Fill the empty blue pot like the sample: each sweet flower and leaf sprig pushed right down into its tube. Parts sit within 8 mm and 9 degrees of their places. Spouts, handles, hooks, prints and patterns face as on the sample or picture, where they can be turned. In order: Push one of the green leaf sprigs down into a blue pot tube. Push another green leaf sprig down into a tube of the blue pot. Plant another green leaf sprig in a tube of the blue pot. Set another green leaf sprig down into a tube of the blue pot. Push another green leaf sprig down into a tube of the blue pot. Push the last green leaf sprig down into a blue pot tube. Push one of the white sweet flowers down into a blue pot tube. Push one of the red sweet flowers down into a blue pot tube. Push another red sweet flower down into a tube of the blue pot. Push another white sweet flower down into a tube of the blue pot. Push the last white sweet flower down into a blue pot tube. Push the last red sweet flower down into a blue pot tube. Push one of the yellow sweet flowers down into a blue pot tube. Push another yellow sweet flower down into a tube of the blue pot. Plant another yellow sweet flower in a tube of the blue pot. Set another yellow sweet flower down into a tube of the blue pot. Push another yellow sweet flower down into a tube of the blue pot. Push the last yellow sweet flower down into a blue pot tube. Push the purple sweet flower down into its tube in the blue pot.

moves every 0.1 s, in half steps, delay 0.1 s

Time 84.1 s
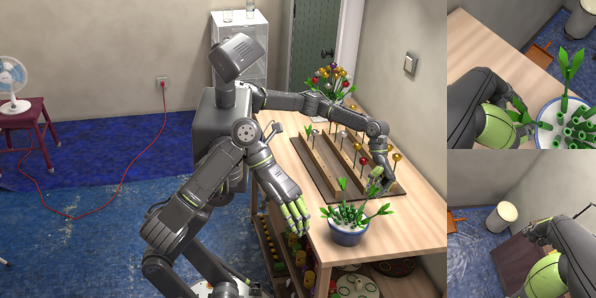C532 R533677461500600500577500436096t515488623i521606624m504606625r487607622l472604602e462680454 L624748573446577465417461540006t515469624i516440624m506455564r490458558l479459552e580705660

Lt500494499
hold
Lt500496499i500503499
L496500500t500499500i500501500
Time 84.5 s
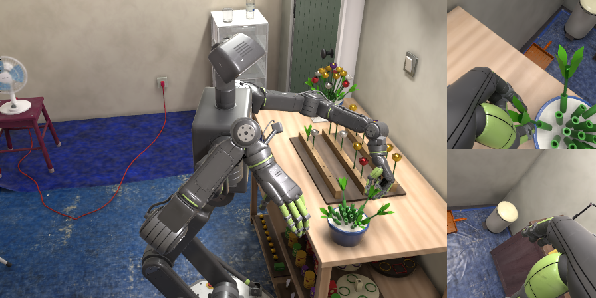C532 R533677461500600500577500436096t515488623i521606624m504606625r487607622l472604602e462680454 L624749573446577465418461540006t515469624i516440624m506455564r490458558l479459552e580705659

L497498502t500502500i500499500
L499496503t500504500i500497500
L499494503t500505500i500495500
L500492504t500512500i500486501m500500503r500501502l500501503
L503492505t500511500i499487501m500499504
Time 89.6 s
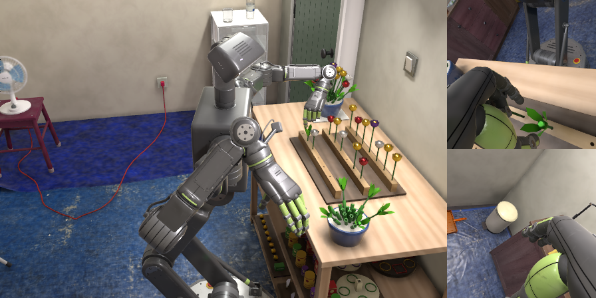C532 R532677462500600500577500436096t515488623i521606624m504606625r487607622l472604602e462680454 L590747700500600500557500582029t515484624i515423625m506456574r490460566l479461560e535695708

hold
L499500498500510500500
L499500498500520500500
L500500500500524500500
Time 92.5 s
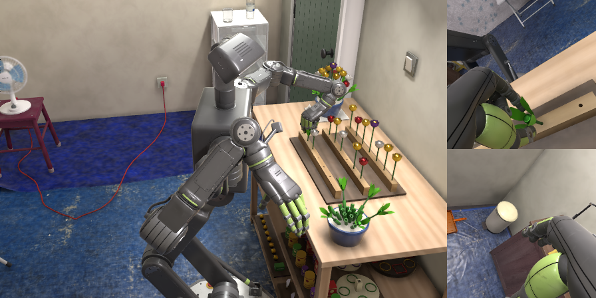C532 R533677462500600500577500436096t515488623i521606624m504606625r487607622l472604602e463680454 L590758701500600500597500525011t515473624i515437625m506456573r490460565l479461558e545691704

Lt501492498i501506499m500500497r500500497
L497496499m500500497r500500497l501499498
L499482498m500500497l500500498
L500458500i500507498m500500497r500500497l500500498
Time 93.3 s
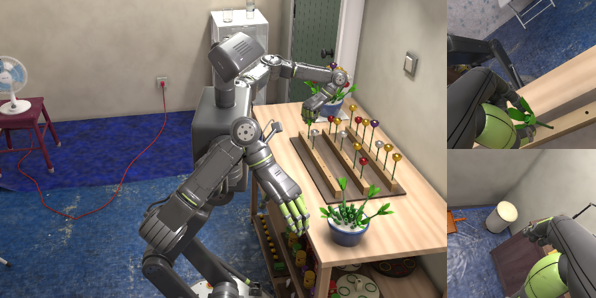C532 R533677462500600500577500436096t515488623i521606624m504606625r487607622l472604602e462680454 L590744701500600500597500525010t515471624i515437625m507456566r491460559l479460553e544685705

L497424499498500497500e492426498
L496418498496500493500e485424498
L488418477494500490500e472440503
L480422444494502487500e457462510
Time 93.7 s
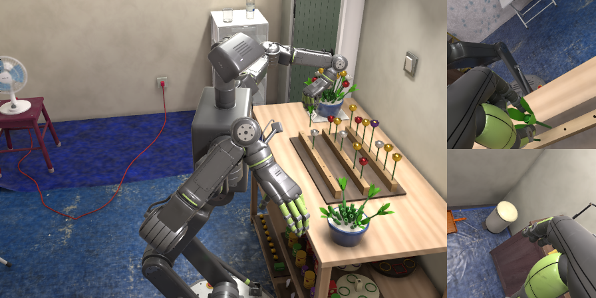C532 R533677462500600500577500436096t515488623i521606624m504606625r487607622l472604602e462680454 L589725699506600497597495524010t515471624i515437625m507456564r490459558l478459553e539668705

L474440420494502487500
L472456405493500488500e467518516
L472472397492500486500e478530514
L473482395492500486500e486522508
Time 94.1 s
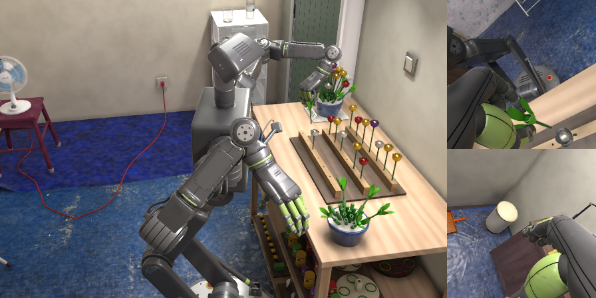C532 R532677461500600500577500436096t515488623i521606624m504606625r487607622l472604602e463680454 L584715682515599493596487524009t515471624i515437625m507456564r490459558l478459553e533668708

L473488395492500486500e495508503
L474494394492502486500e500496500
L476498393492502486500e507486496
L476502393492500486500
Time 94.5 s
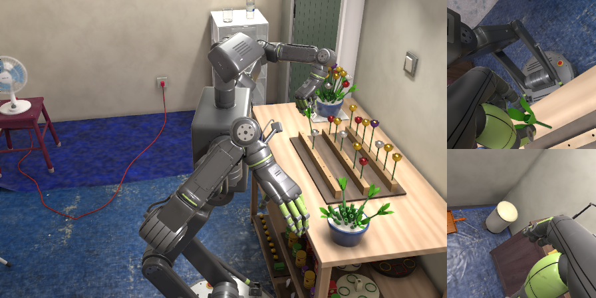C532 R532677461500600500577500436096t515488623i521606624m504606625r487607622l472604602e462680454 L578714658525596488595478523009t515471624i515437625m507456564r490459558l478459553e532670709

L476504393491500485500
L478508392491502485500
L478512392491502485500e538464474
L479514390491502485500e548456463
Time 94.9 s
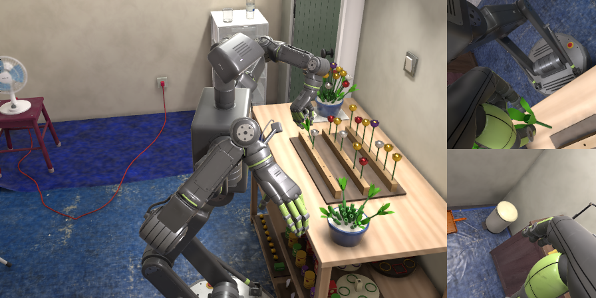C532 R532677461500600500577500436096t515488623i521606624m504606625r487607622l472604602e463680454 L573715635535592483592469524009t515471624i515437625m507456564r490459558l478459553e537666706

L483516393492502486500e557456455
L485520392492502486500e565456446
L487524391491500485500e568454432
L488528392491500485500e570454419
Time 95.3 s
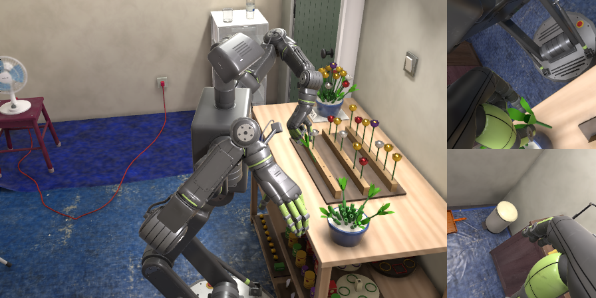C532 R532677461500600500577500436096t515488623i521606624m504606625r487607622l472604602e462680454 L569719611544587479589461525009t515471624i515437625m507456564r490459558l478459553e549655696

L491532395491502485500e570458405
L494536395491504485500e569462391
L502544400490502487500e564472383
L509552405491502489500
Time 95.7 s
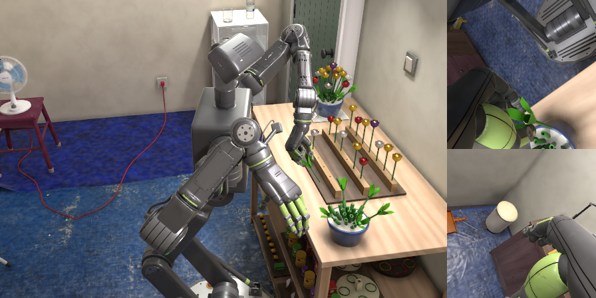C532 R532677461500600500577500436096t515488623i521606624m504606625r487607622l472604602e463680454 L568728586555580475583452527009t515471624i515437625m507456564r490459558l478459553e567643668

L517550428493502493500
L521542454
L515526479496502498500
L506510494
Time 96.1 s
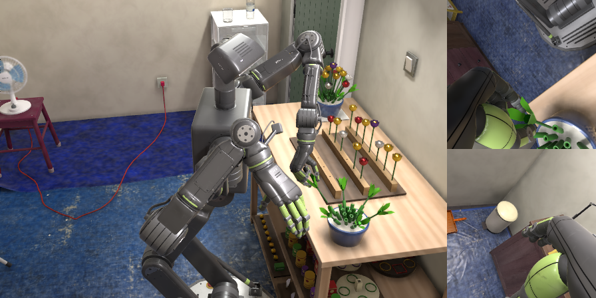C532 R533677461500600500577500436096t515488623i521606624m504606625r487607622l472604602e463680454 L572737575557578473582450527009t515471624i515437625m507456564r490459558l478459553e574645655

hold
hold
L500504500497502499500
L502508503496504500500
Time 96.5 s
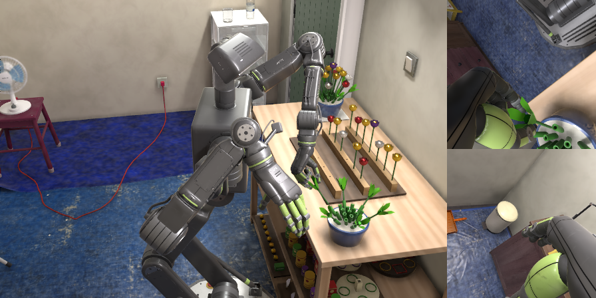C532 R533677461500600500577500436096t515488623i521606624m504606625r487607622l472604602e463680454 L573738574557577471582449527009t515471624i515438625m507456564r490459558l478459553e575646654

L505510504497502502500
L507512500
L508512497
L510510496
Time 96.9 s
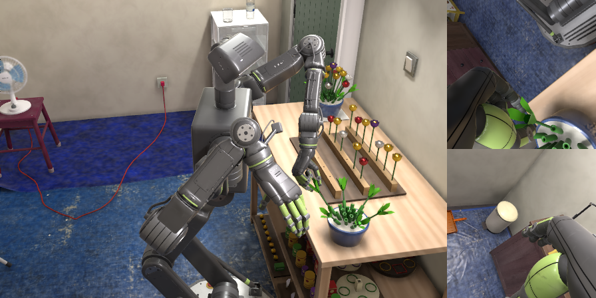C532 R533677461500600500577500436096t515488623i521606624m504606625r487607622l472604602e463680454 L574741574556577469583451527009t515471624i515438625m507456564r490459558l478459553e576649655

hold
hold
hold
L504504500e502498492
L508510497e504502488
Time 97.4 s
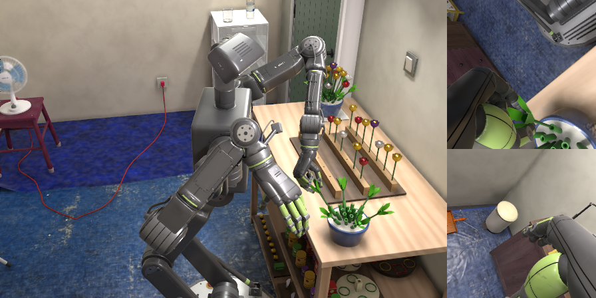C532 R532677461500600500577500436096t515488623i521606624m504606625r487607622l472604602e463680454 L575741574556577469582450527008t515470623i515439625m507456564r490459558l478459553e577650654

L511516495
L515520493
L517522494
L518522496r500499499l500499499
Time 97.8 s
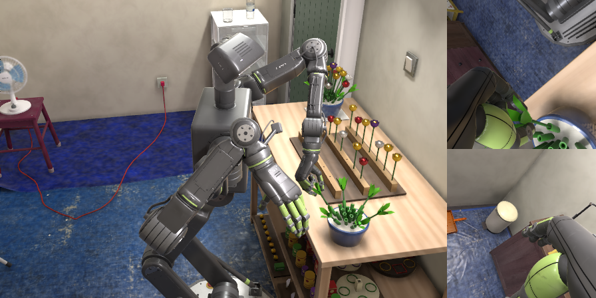C532 R532677461500600500577500436096t515488623i521606624m504606625r487607622l472604602e463680454 L577745572556577469583451527006t515469623i516440624m507456564r490459558l478459553e579652651

L520522495
L517522494
L512514497
L507506500
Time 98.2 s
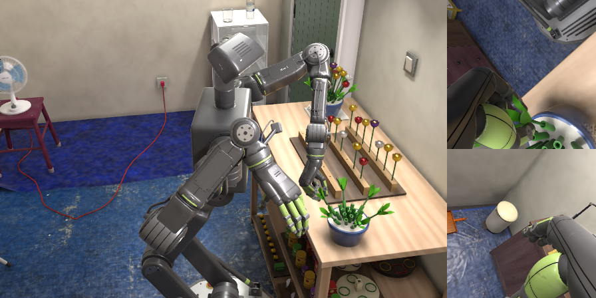C532 R532677461500600500577500436096t515488623i521606624m504606625r487607622l472604602e463680454 L580749571556577469583451527006t515469623i516440624m507456564r490458557l478459552e581655650

hold
hold
L504500502i501502500
L502498503t500499500i500501500
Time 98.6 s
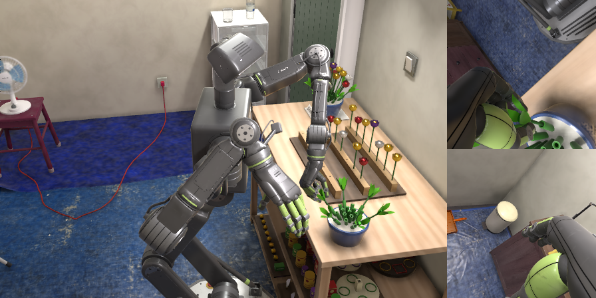C532 R532677461500600500577500436096t515488623i521606624m504606625r487607622l472604602e463680454 L580750571556577469583451527006t516469623i516440624m507456564r490458557l478459552e581656650

Lt500501500i500499500
L499496503t500504500i500497500
L497494502t500505500i500495500
L495494503t500513500i500486500m500501505r500501504l500500502
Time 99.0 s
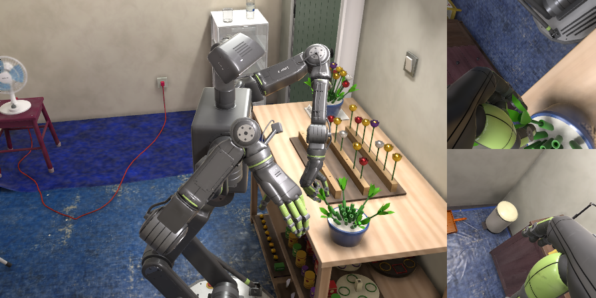C532 R533677461500600500577500436096t515488623i521606624m504606625r487607622l472604602e463680454 L580749571556577469583451527011t516473623i516436625m507456564r490458557l478459552e581655650

L493492504m500500505l501502505
L493490504t499508501i499491501m500500506l500501504
L493490504m500500506r500500502
L490486506i500498500r500500502l500500502
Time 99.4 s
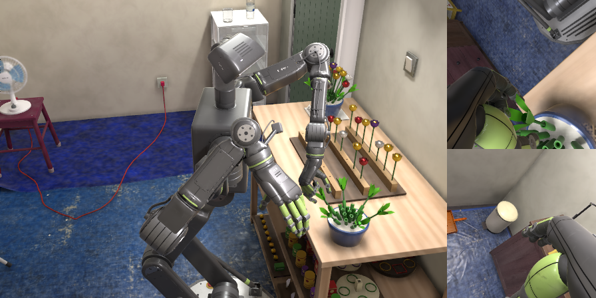C532 R533677461500600500577500436096t515488623i521606624m504606625r487607622l472604602e463680454 L579747571556577469582450527029t515484624i515423626m507457571r490459561l478460556e580654651

L481474512r500500502e488476507
L474460516r500500502e481466514
L473440517r500500502l500500501e474462526
L473428514r500500502e471464532
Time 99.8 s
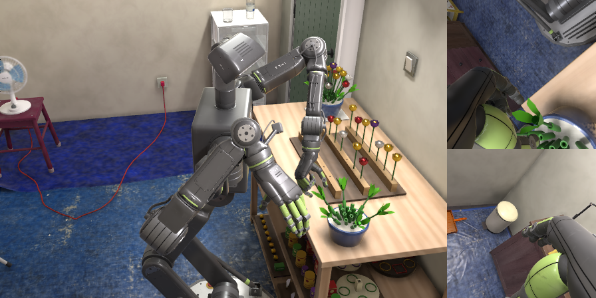C532 R533677461500600500577500436096t515488623i521606624m504606625r487607622l472604602e463680454 L574739574556577469582450527029t515484625i515423625m507457574r490459564l478460558e576648655

L485434509e476472529
L496452505r500501501l501501501e484484519
L501474502r500501501
hold
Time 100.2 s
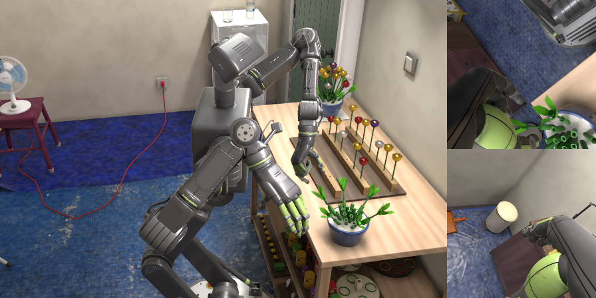C532 R532677461500600500577500436096t515488623i521606624m504606625r487607622l472604602e463680454 L572729575556577469582450527029t515484625i515423625m507457574r490460565l478461559e572644659

hold
hold
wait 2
L498500504
L499500506
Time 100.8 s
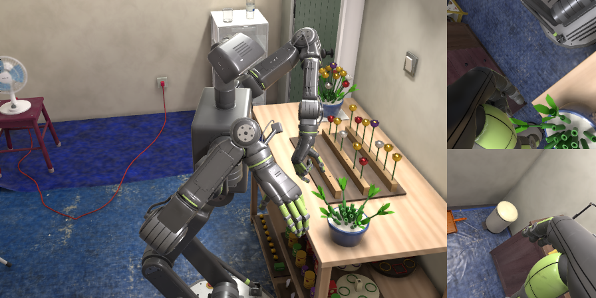C532 R533677461500600500577500436096t515488623i521606624m504606625r487607622l472604602e463680454 L572728575556577469583450527029t515484625i515423625m507457574r490460566l479461559e572643660

hold
hold
hold
B501499495
B502495482
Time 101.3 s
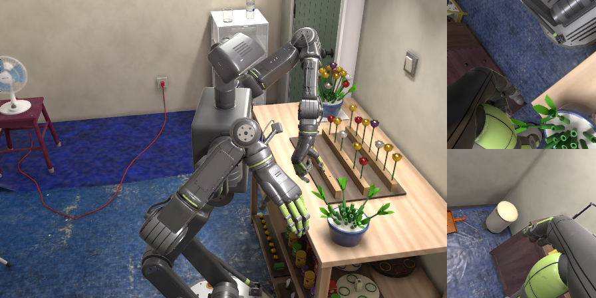C532 R532677461500600500577500436096t515488623i521606624m504606625r487607622l472604602e462680454 L572728575556577469583450527029t515484625i515423625m507457574r490460566l479461559e572644659

B504489464
B506484450
B507481442
B507481441
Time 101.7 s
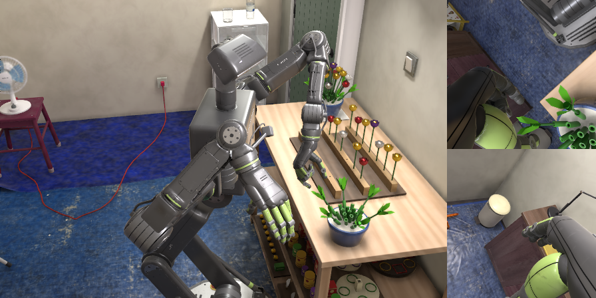C532 R519677452500600500569500427096t515488623i521606624m504606625r487607622l472604602e446680453 L573728561552577462585450517029t515484625i515423625m507457574r490460566l479461559e584644641

B506484447
B505488460
B502494478
hold
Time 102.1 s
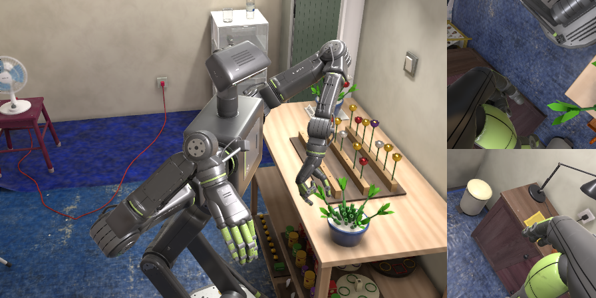C532 R503678442500600500558500418096t515488623i521606624m504606625r487607622l472604602e434680454 L571729542547577456587450505029t515484625i515423625m507457574r490460566l479461559e592644625

hold
hold
hold
hold
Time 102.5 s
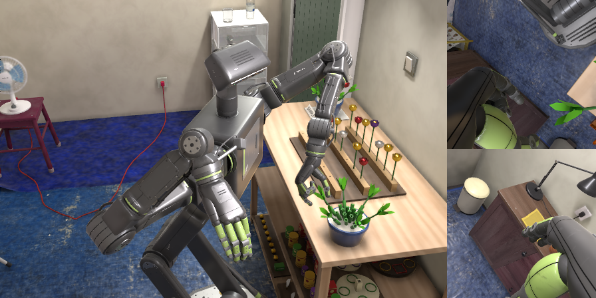C532 R502677444500600499557500418096t515488623i521606624m504606625r487607622l472604602e433680454 L570728543546577455587450505029t515484625i515423625m507457574r490460566l479461559e592644625

hold
hold
hold
L508484505499494506500
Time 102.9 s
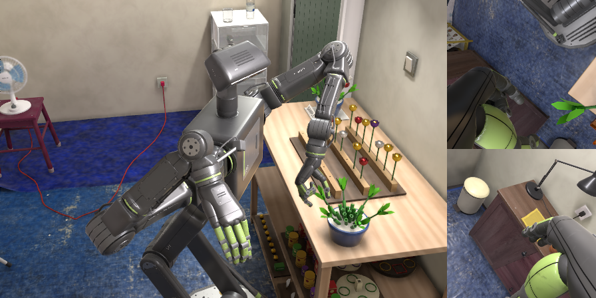C532 R502677442500600500557500418096t515488623i521606624m504606625r487607622l472604602e432680454 L570728542546577456587450504029t515484625i515423625m507457574r490460566l479461559e592644624

L515470502497488511500
L522472501494482518500
L526480500493478523500
L526488500494474525500
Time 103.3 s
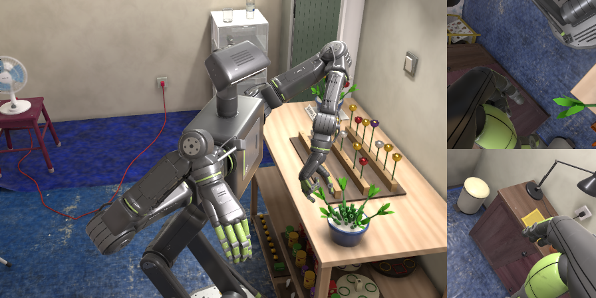C532 R502677443500600500557500418096t515488623i521606624m504606625r487607622l472604602e432680454 L573724542544579458590458513029t515484625i515423625m507457574r490460566l479461559e593646630

L524492501494472525500
L522492501495472522500e501516521
L522492501495472522500e500514519
R498498501 L524494501496472524500e501516521
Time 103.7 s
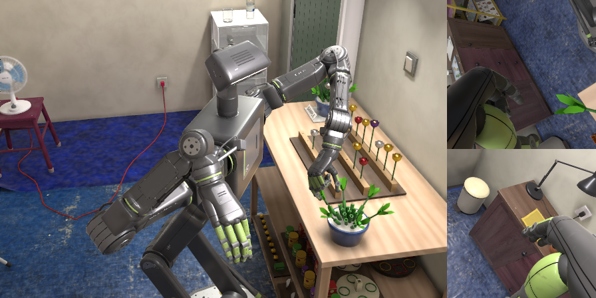C532 R502677443500600500557500418096t515488623i521606624m504606625r487607622l472604602e432680454 L578722542536585462591476533029t515484625i515423625m507457574r490460566l479461559e594652636

L523496502498472523500
L523496502496470521500
L524496501498470523500
L524498501499470522500
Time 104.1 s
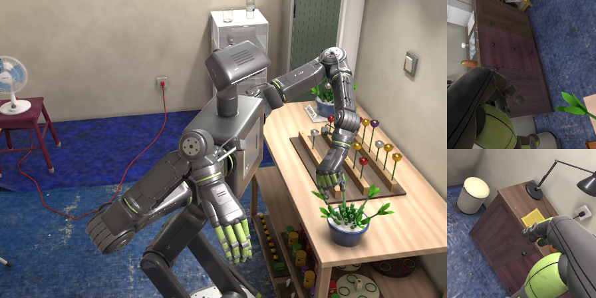C532 R502677442500600500557500418096t515488623i521606624m504606625r487607622l472604602e432680454 L584721542528590468583494555029t515484625i515423625m507457574r490460566l479461559e594656641

L523498502500470519500
L524498501500470519500
L523498500501470521500e497498507
L523498502501468521500e495492503
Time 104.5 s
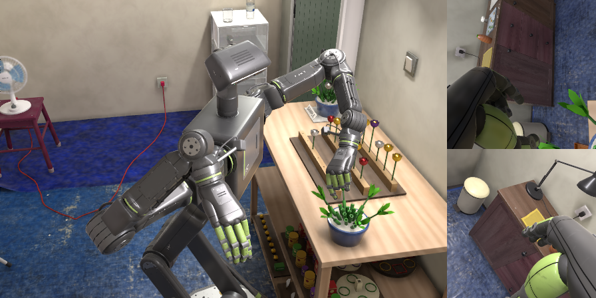C532 R502677442500600500557500418096t515488623i521606624m504606625r487607622l472604602e432680454 L588721542521594473570505571029t515484625i515423625m507457574r490460566l479461559e594658643

L523498502502468518500
L524498501502468518500
L524498501502468518500
L523500502504468518500e499500503
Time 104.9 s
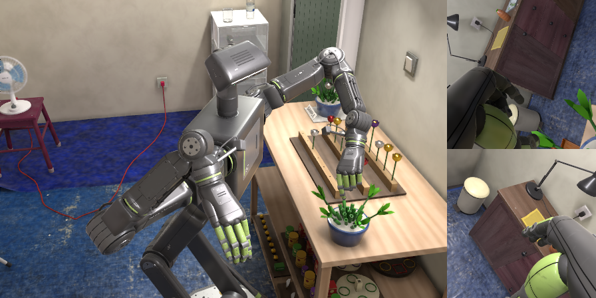C532 R502677442500600500557500418096t515488623i521606624m504606625r487607622l472604602e432680454 L593721542513597478550513586029t515484625i515423625m507457574r490460566l479461559e593656644

L523500502506468517500
L524502501505468516500
L524500501507468515500e499490494
L523500502507468515500
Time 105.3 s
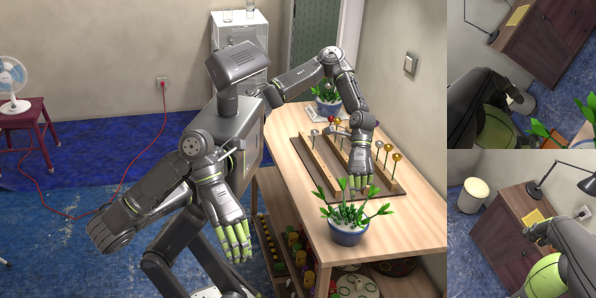C532 R502677443500600500557500418096t515488623i521606624m504606625r487607622l472604602e432680454 L598722542504599484525515596029t515484625i515423625m507457574r490460566l479461559e593655643

L523502502507468515500e497484488
L522502501508468514500e499484487
L523500502508466514500e499488487
L524500501510466513500e500490488
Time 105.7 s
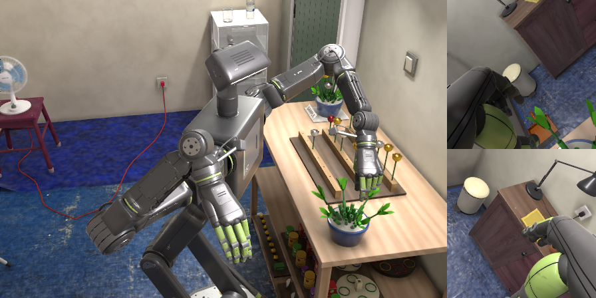C532 R502677442500600500557500418096t515488623i521606624m504606625r487607622l472604602e432680454 L603723542495599490496509599029t515484625i515423625m507457574r490460566l479461559e592652641

L523502502510468513500e503498486
L523504502511468514500e505500485
L523504502512466512500e505502485
L522502501514466510500e506500482
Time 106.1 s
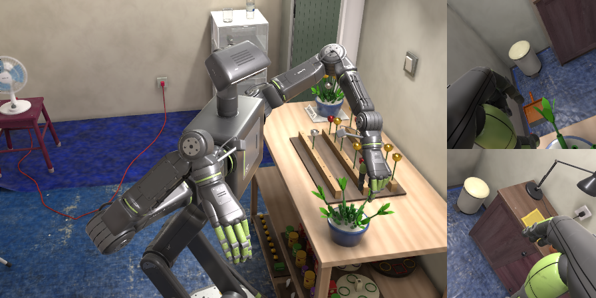C532 R502677442500600500557500418096t515488623i521606624m504606625r487607622l472604602e432680454 L608723542488599495474501597029t515484625i515423625m507457574r490460566l479461559e593651638

L523502502514468510500e505498478
L523502502514468510500e505498478
L523504502514468510500e504492472
L523504502515468509500e502488468
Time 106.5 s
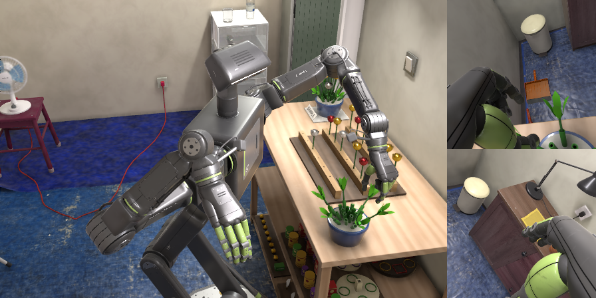C532 R502677442500600500557500418096t515488623i521606624m504606625r487607622l472604602e432680454 L612724543480598502451488586029t515484625i515423625m507457574r490460566l479461559e594651634

L523504502517468508500e505500471
L523504502517468508500
L523506502517468508500
L521506504519470507500
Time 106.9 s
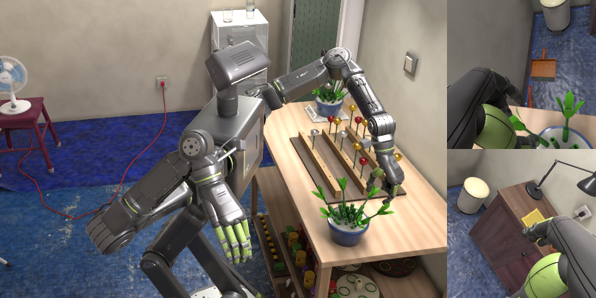C532 R502677442500600500557500418096t515488623i521606624m504606625r487607622l472604602e432680454 L618726543470595508431473567029t515484625i515423625m507457574r490460566l479461559e595650625

L520504502519470507500e504500460
L520504502519470507500e507510463
L521506504519470505500
L522508505521470504500
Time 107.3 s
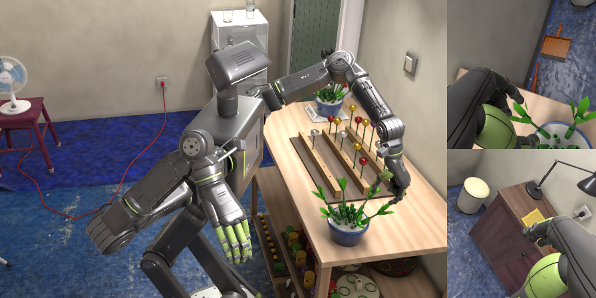C532 R502677442500600500557500418096t515488623i521606624m504606625r487607622l472604602e432680454 L622727543463592513421462548029t515484625i515423625m507457574r490460566l479461559e596651619

L521508504522470505500e505514450
L520508502522472505500e507526454
L521508504522472505500
L521510504523472502500
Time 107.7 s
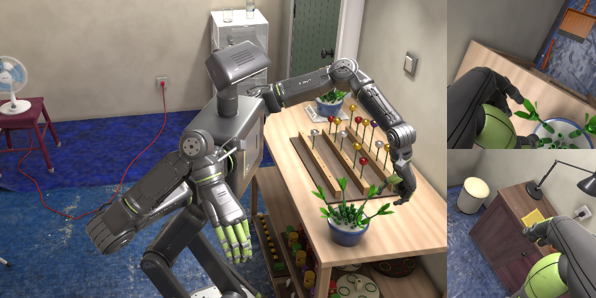C532 R502677442500600500557500418096t515488623i521606624m504606625r487607622l472604602e432680454 L627729543456588518415453522029t515484625i515423625m507457574r490460566l479461559e597654609

L519510505524472501500e503534449
L518510506525472503500e506550452
L518514506525474503500e502556447
L519518507524474501500e498554440
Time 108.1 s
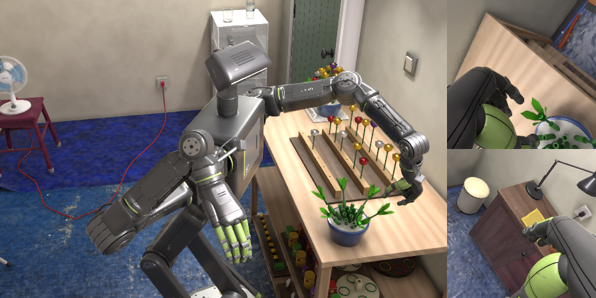C532 R502677442500600500557500418096t515488623i521606624m504606625r487607622l472604602e432680454 L631731544449583524414449494029t515484625i515423625m507457574r490460566l479461559e598661598

L517522508524476501500
L506524510519482500500
L495526510512490500500
L495516510
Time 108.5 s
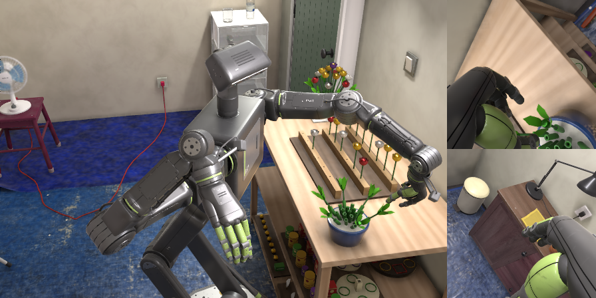C532 R502677442500600500557500418096t515488623i521606624m504606625r487607622l472604602e432680454 L634737545443577528419451469029t515484625i515423625m507457574r490460566l479461559e597673586

L497504507502498499500
hold
hold
hold
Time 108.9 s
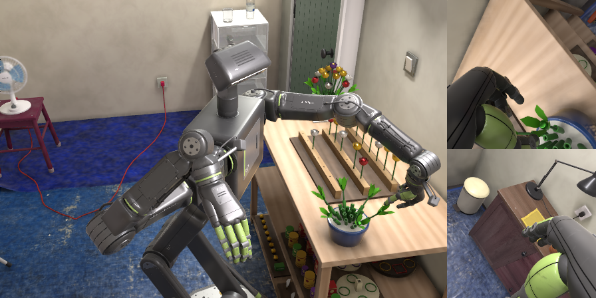C532 R502677443500600500557500418096t515488623i521606624m504606625r487607622l472604602e432680454 L633738546443577528419452467029t515484625i515423625m507457574r490460566l479461559e597673586

hold
hold
L498496504
hold
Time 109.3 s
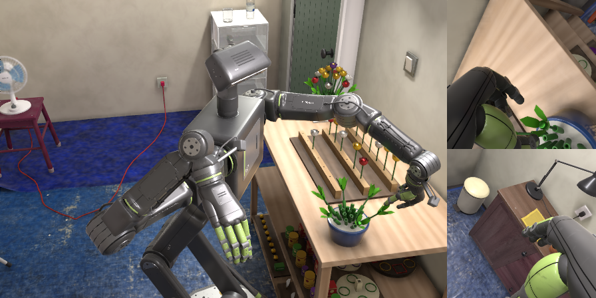C532 R502677442500600500557500418096t515488623i521606624m504606625r487607622l472604602e432680454 L633738546443577529419452467029t515484625i515423625m507457574r490460566l479461559e597673586

hold
hold
L493502500
L488506496
L484512501500502500500
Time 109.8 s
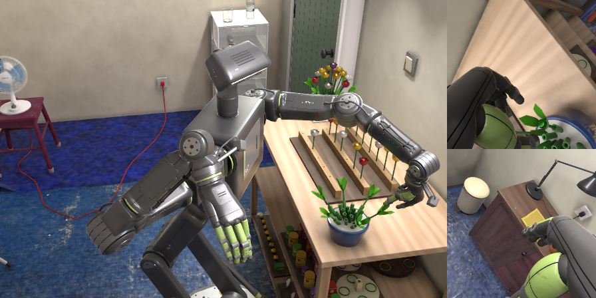C532 R502677442500600500557500418096t515488623i521606624m504606625r487607622l472604602e432680454 L632738546443577529419452467029t515484625i515423625m507457574r490460566l479461559e597673586

L482516504
L480520510
L481522512
L483520511
